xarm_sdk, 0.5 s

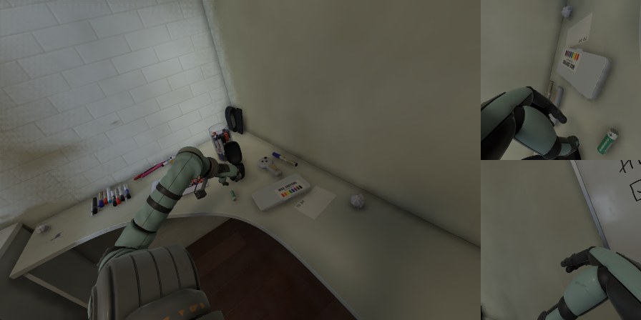R 461 -75 335, 3 97 -24, 96 4 28, 81, tips 13 -10 103, 18 89 104, 3 90 105. L 327 573 95, 9 42 -90, -97 25 1, 13, tips 13 -21 104, 13 -56 104, 5 -37 62. Camera 187 81 507, 31 78 -55, 83 -50 -24
right.set_servo_cartesian([461.0, -75.2, 334.9, 131.4, -68.4, 138.9])
right.set_gripper_position(850)
right.move_thumb(12.6, -10.3, 103.3)
right.move_index(17.8, 89.0, 104.3)
right.move_middle(3.4, 89.6, 105.3)
left.set_servo_cartesian([327.2, 573.4, 95.1, 179.2, 25.4, -104.6])
left.set_gripper_position(133)
left.move_thumb(13.0, -21.1, 103.7)
left.move_index(13.4, -56.1, 104.5)
left.move_middle(5.4, -36.6, 62.1)

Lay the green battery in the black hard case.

right.set_servo_cartesian([461.2, -75.2, 334.7, 131.2, -68.5, 139.0])
left.set_servo_cartesian([320.0, 582.9, 80.1, 178.9, 27.5, -105.3])
left.set_gripper_position(191)
left.move_thumb(12.3, -17.8, 104.3)
left.move_index(12.6, -60.7, 104.9)
left.move_middle(5.4, -36.9, 62.5)
